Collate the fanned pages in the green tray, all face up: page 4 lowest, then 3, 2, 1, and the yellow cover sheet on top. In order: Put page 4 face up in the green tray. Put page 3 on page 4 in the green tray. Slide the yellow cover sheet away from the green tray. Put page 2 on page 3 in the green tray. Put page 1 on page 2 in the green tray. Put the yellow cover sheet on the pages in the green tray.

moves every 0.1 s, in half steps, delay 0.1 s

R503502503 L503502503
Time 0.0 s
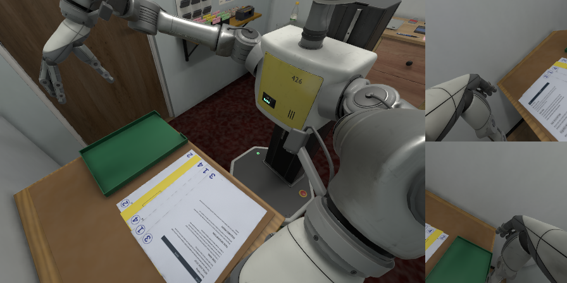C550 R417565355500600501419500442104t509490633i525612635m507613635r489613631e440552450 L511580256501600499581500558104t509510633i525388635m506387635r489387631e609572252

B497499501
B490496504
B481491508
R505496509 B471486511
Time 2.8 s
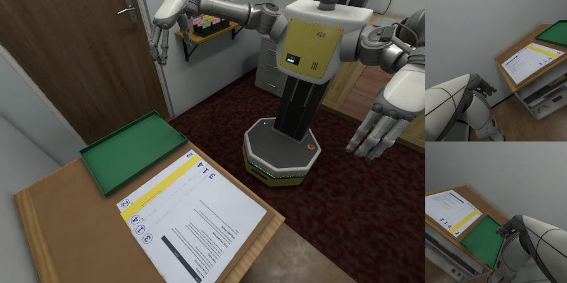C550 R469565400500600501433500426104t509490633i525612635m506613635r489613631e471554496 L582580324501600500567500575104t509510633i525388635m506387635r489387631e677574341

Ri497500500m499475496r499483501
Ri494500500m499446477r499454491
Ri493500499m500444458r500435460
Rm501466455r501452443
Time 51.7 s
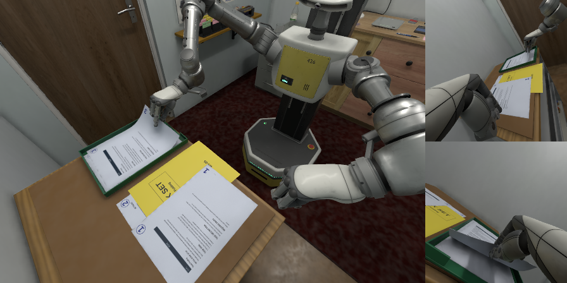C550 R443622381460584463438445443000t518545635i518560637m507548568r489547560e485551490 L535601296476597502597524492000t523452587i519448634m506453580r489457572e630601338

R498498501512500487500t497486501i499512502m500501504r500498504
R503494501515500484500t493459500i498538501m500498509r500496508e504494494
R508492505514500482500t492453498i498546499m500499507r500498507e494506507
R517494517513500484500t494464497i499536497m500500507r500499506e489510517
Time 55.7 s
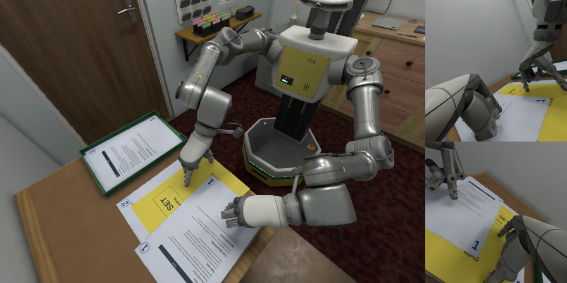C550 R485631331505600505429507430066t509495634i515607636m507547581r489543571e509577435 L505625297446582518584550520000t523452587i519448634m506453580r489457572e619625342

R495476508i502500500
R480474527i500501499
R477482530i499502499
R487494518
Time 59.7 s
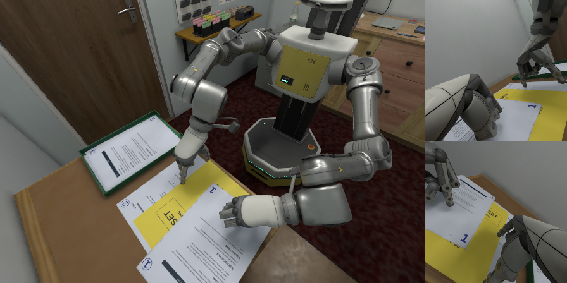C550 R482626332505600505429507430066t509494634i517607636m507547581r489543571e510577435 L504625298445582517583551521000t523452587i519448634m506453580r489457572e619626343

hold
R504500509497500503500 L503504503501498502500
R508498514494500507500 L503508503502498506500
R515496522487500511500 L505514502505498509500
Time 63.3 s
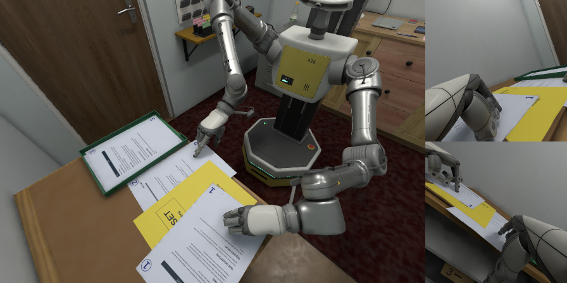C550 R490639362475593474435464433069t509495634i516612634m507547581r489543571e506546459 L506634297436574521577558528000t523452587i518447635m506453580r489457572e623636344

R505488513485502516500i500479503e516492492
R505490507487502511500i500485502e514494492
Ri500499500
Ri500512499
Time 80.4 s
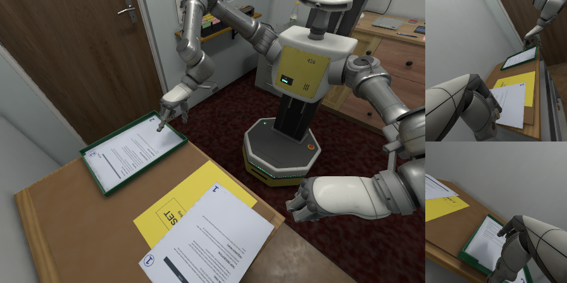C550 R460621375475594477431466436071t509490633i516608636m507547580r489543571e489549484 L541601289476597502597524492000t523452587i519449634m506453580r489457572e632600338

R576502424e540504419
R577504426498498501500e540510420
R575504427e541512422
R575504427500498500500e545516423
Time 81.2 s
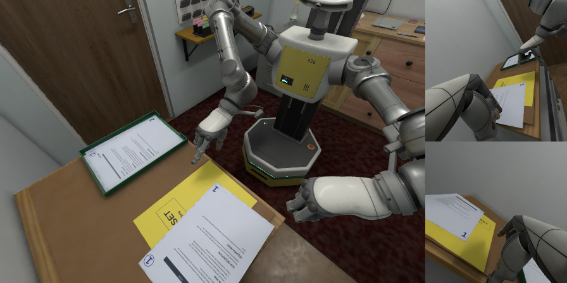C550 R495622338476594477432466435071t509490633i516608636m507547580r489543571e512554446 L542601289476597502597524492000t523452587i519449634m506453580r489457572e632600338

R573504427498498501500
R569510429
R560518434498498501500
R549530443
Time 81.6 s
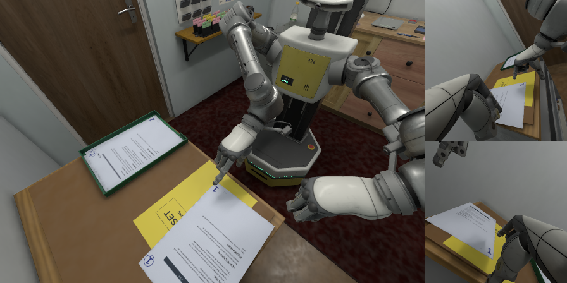C550 R509623324476594477433467434071t509490633i516608636m507547580r489543571e521561436 L542601289476597502597524492000t523452587i519449634m506453580r489457572e632600338

R535542452
R524548463
R517546472
R511536483
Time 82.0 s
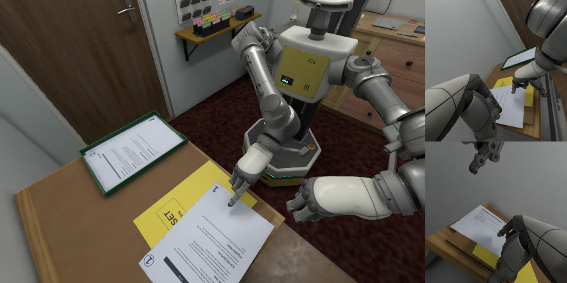C550 R518632312476594477433467434071t509490633i516608636m507547580r489543571e531572425 L542601289476597502597524492000t523452587i519449634m506453580r489457572e632600338

R504526494
R500518500
R499510503
R499510503i500505499
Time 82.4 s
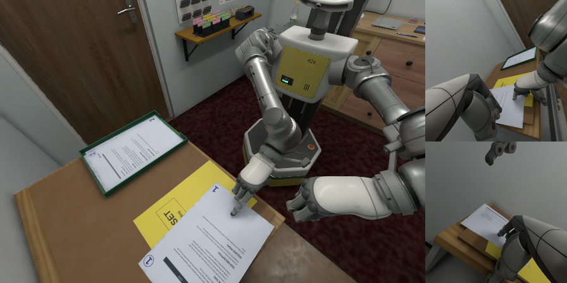C550 R519637309476594476433466434071t509490633i516608635m507547580r489543571e533578423 L542600289476597502597524492000t523452587i519449634m506453580r489457572e632599338

hold
Ri501504499
hold
hold
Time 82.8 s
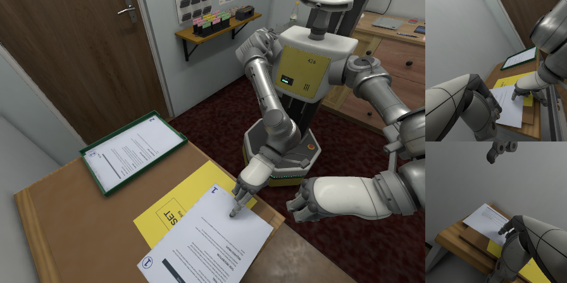C550 R519638309475594476434465434074t509490633i516614633m507547580r489543571e534578422 L542601289476597502597524492000t523452587i519449634m506453580r489457572e632600338

Ri500498501
R500504504
R500506504i500497501
Ri500496501
hold
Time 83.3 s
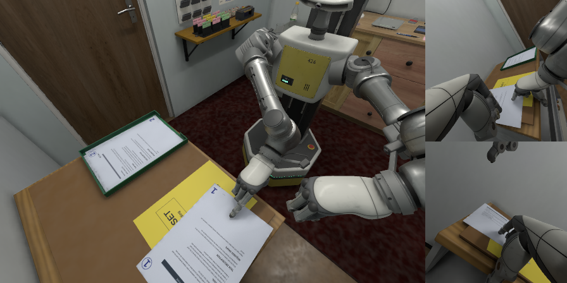C550 R519638309475594475434465434075t509490633i517614633m507547580r489543571e534578422 L542601289476597502597525492000t523452587i519449634m506453580r489457572e632599338

Ri500496501
hold
R502506506i499496501
R508508510
R515508518
R526508529
R533508537i500495502
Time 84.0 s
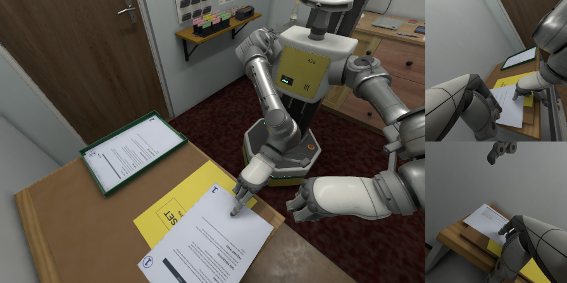C550 R520638310475593475434464434074t509490633i516613634m507547580r489543571e533576423 L541601289476597502597524492000t523452587i519449634m506453580r489457572e632600338

R537510540
R539510541
R539510541i501492502
R537510540i501491503
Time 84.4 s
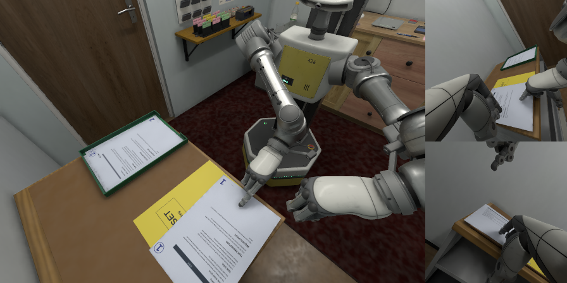C550 R528639318475593475434464434075t509490633i516616633m507547580r489543571e534569426 L542601289476597502597524492000t523452587i519449634m506453580r489457572e632599338

R530510534i501489503e508482505
R523510526502500499500
R515504516495500508500i501488503
R511498511485500516500e523492498
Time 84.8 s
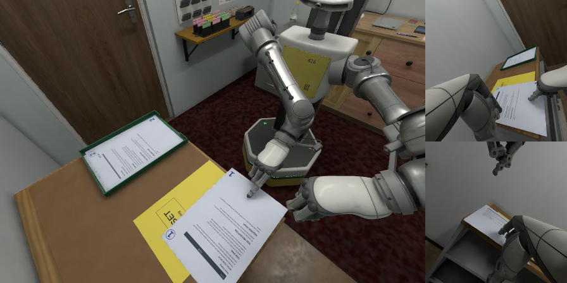C550 R534639324473592473435462435074t509490633i516613634m507547580r489543571e538562428 L542601289476597502597524492000t523452587i519449634m506453580r489457572e632599338

R507496506487500511500
Ri500502499
R500500504i499510497
Ri499512497
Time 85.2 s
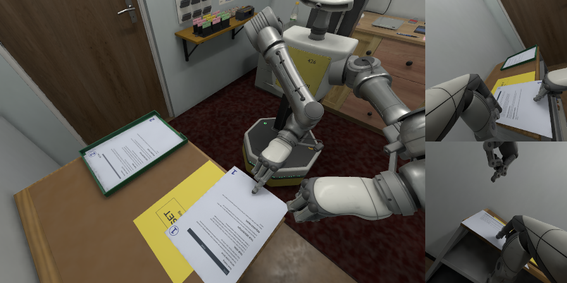C550 R535638324467588466438453438067t509490633i517600638m507547580r489543571e540561427 L542601289476597502597524492000t523452587i519449634m506453580r489457572e632599338

hold
Ri500507498
R499500503
R499498503
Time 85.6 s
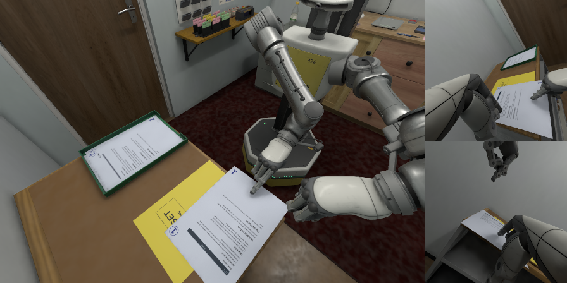C550 R535638324467588467437453438073t509490633i516611635m507547580r489543571e540561427 L542601289476597502597524492000t523452587i519449634m506453580r489457572e632599338

hold
hold
hold
R499500503497500503500t501506501i500497501
R496500501492498507500t502510501i500493501e496512495
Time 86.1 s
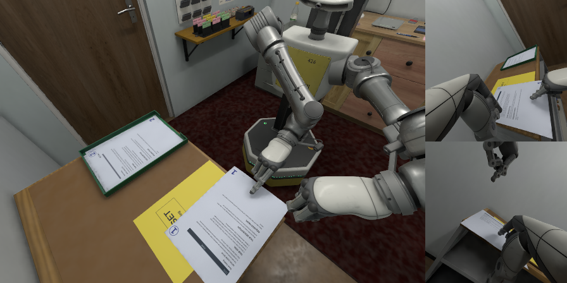C550 R534638324467588467437453438074t509490633i516612634m507547580r489543571e539561428 L542601289476597502597524492000t523452587i519449634m506453580r489457572e632599338

R496500500486498514500t502512501i500490501e493520492
R492500497482500520500t502511500i500490500e496526489
R492500497478500521500t502510500i500491500e501528487
R492500497476498522500t502510500i500490500e501530485
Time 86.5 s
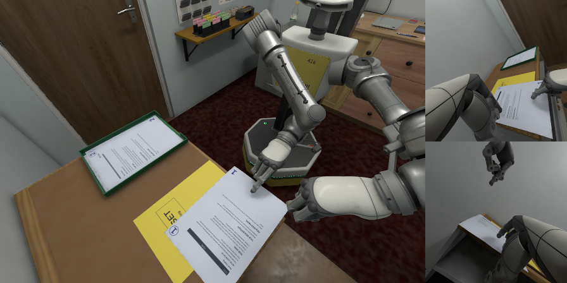C550 R533637323459581459443442442055t511503634i516601636m507547580r489543571e539564426 L541601289476597502597524492000t523452587i519449634m506453580r489457572e632599338

R492500495477498524500t502510500i500490500e498536484
R491500493477500524500t502510500i500489500e500542483
R491502493476500522500t502510500i500489500e508542482
R489502494478500521500t502509500i500489500e507540485
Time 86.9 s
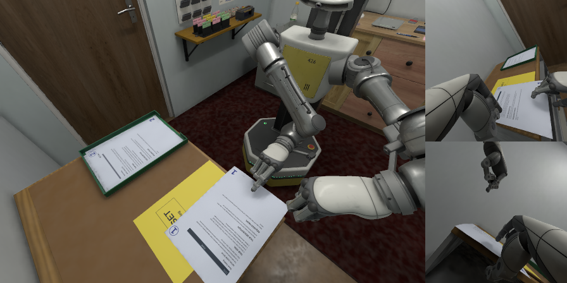C550 R531636321447565446455424453036t513515634i516588636m507547580r489543571e539570424 L542601289476597502597524492000t523452587i519449634m506453580r489457572e632599338

R492500497483500517500t501507500i500489500e499536487
R496502500489500511500t501507500i500489500
R498500501493500505500t501508500i500489500
Rt502509500i500494500e495512498
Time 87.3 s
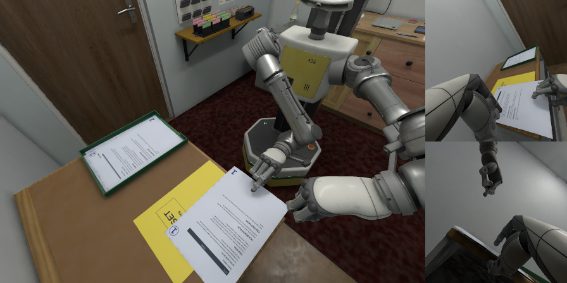C550 R529635319440551438465414463019t514525634i517574636m507547580r489543571e539577421 L541601289476597502597524492000t523452587i519449634m506453580r489457572e632599338

Rt500503500
Rt500503499i501493498m500500499r500500499
Rt500499500i500498500m499500500r500500501
Rt501503500i500499500r500500501
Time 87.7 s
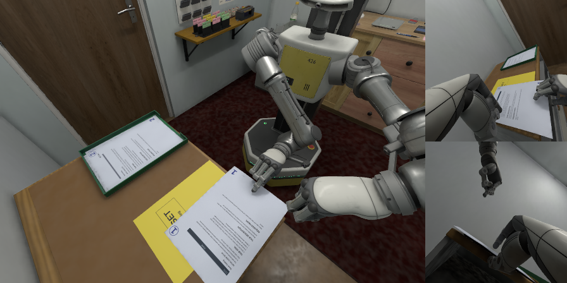C550 R529635319440550438465414464008t516532634i517567635m507547580r489544571e539578421 L542601289476597502597524492000t523452587i519449634m506453580r489457572e632599338

Rt500500501
Rt500504499i500496499m500500499r500500499
Rt500501500i500497500m501500500r500500499
Rt501504500i500496500
Ri500497501
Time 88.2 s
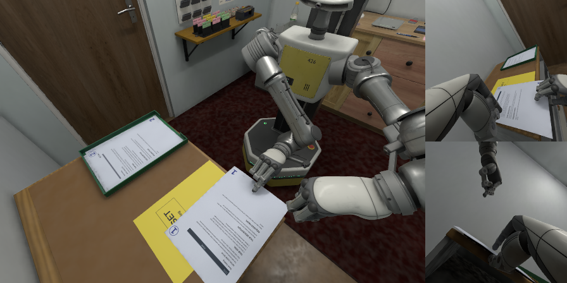C550 R529635319440550438465414464003t516535634i517563635m507547580r489543571e539578421 L542601289476597502597524492000t523452587i519449634m506453580r489457572e632599338

Rt501504500i501496500
Rt501504500i501495500
Rt501504500i501494499
Rt501504500
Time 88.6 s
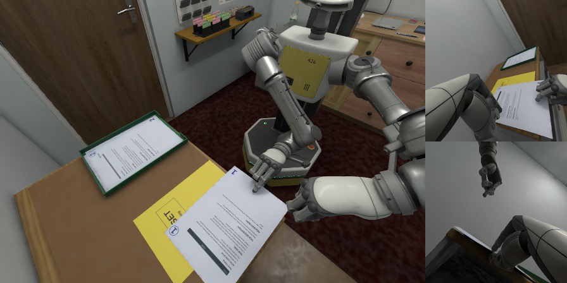C550 R529635319440550438465414464000t517539634i518559636m507547580r489543571e539578421 L542601289476597502597524492000t523452587i519449634m506453580r489457572e632599338

Rt501504500i501494498
Rt501505500
Rt501505500
Rt501507500i499500500
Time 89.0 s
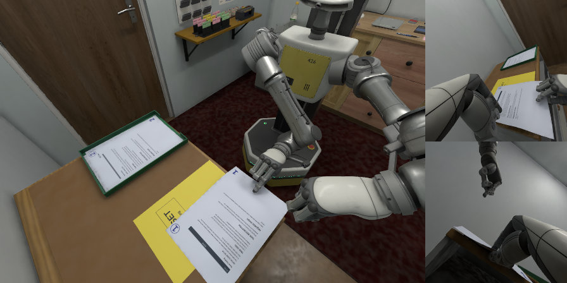C550 R529635319440550438465414464000t517541635i518557636m507547580r489543571e539578421 L542601289476597502597524492000t523452587i519449634m506453580r489457572e632599338

Rt501506498i500496499
Rt501511496i501490497m500500497r500500498
Rt502515494i503484495r500500497
Rt502515495m500500496r500500497
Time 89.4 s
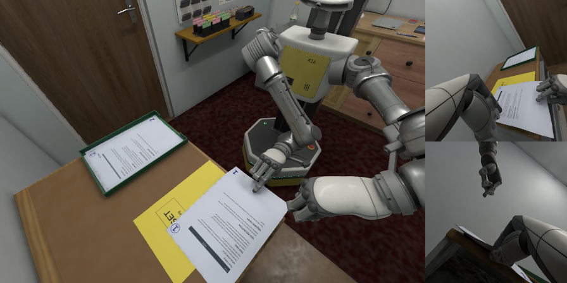C550 R529635319440550438465414464000t517542635i518557636m507547579r489544570e539578421 L542601289476597502597524492000t523452587i519449634m506453580r489457572e632599338

Rt502515495m500500497r500500497
Rt502516495m500500497r500500497
R500494504t502516495m500500497r500500497
R500484506502500499500t502516495m500500497r500501497
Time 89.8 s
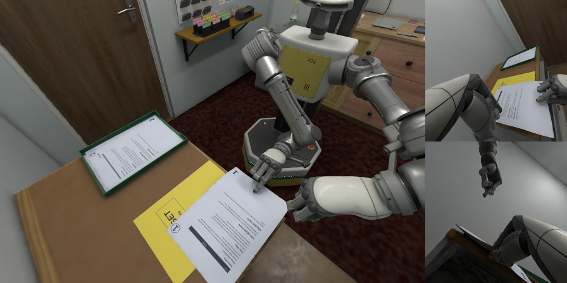C550 R529635319440550438465414464000t517542635i519556636m507547574r489544565e539577421 L542601289476597502597524492000t523452587i519449634m506453580r489457572e632599338

R501466508503500497500t502516495m500500497r500501497
R500444511504500494500t502516495m500500497r500501497
R494424513504500494500t502516495m500500497
R485412516505500496500t502516495m500501497r500501498
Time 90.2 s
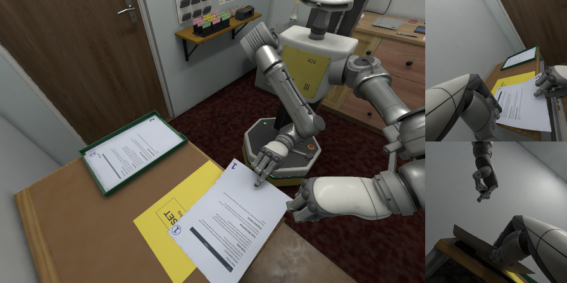C550 R529626321442553439463415462000t517542635i519556636m507547571r489545562e537571424 L542601289476597502597524492000t523452587i519449634m506453580r489457572e632599338

R476404520505500496500t502516495
R467402521505500496500t502516495r500502499
R461402521505500496500t502516495m500501499
R459402522505500496500t502516495
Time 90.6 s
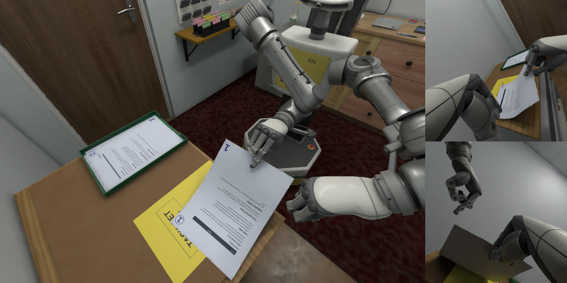C550 R523605324443557441461418458000t517542636i519556636m507548568r489546560e532556433 L542601289476597502597525492000t523452587i519449634m506453580r489457572e632599338

R462400523502500495500t502516495
R462400523502500495500t502516495
R462400523503500497500t502516495
R460400524503500497500t502516495
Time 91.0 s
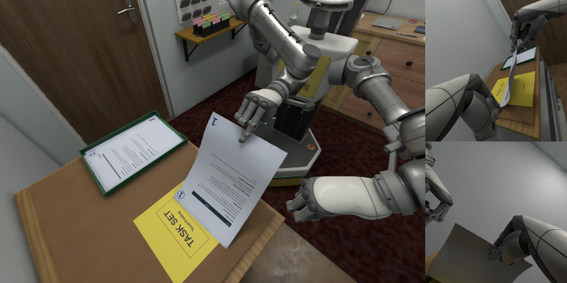C550 R514583329445561443458421456000t517542636i519556636m507549567r489547560e526544445 L542601289476597502597525492000t523452587i519449634m506453580r489457572e632599338

R458406525503500497500t502516495
R454412524503500497500t502516495
R444432528503500497500t502516495
R432452535503500497500t502516495
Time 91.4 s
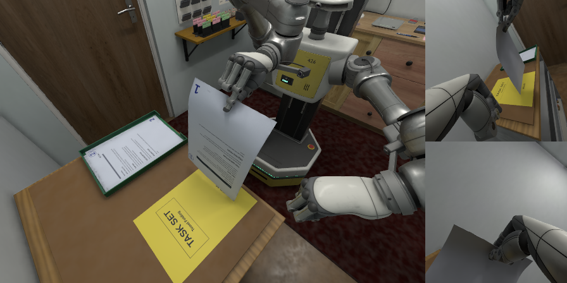C550 R505563333446564445456423454000t517543636i519557636m507549567r489547560e521536456 L542601289476597502597525492000t523452587i519449634m506453580r489457572e632599338

R419474540501502497500t502515495
R408494544t502515494
R402504546500502500500t502515494
R400504547501504497500t502516495
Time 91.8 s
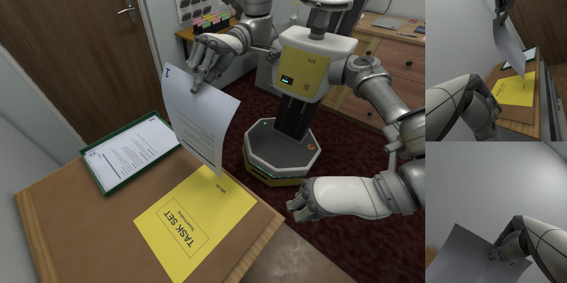C550 R486558342447565446454424454000t517542635i519556636m507549567r489547560e512536466 L542601289476597502597525492000t523452587i519449634m506453580r489457572e632599338

R402504546t502516495i501486495
R402504546502502499500t502516495
R402504546502502499500t502516495
R402504546501504497500t502516495
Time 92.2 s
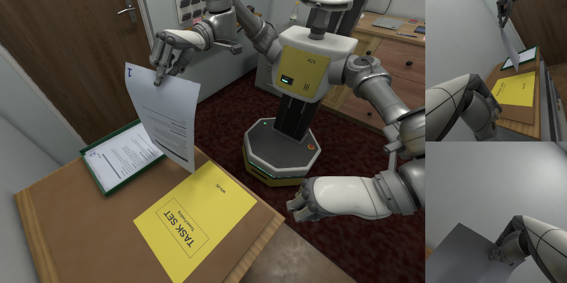C550 R464559351446566448453425454000t517542636i518556636m507549567r489547560e501539476 L542601289476597502597525492000t523452587i519449634m506453580r489457572e632599338

R403504548t502516495
R403504548500502500500t502516495
R408504544500502500500t502516495
R414504539501502497500t502516495e482518513
